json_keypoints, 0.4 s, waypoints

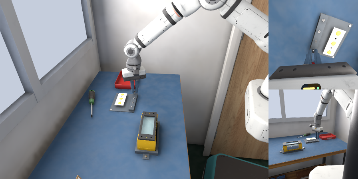R 682 114 843, 0 0 -100, 78 62 -1, 8. Camera 318 852 1371, 38 -76 -54, -90 -43 -3
{"arm": {"points": [682.4, 114.2, 962.7, 671.0, 105.0, 842.8, 692.8, 122.4, 842.6]}}

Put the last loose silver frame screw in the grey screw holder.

{"arm": {"points": [682.2, 114.1, 957.9, 674.0, 107.2, 837.9, 689.6, 119.7, 837.8]}}
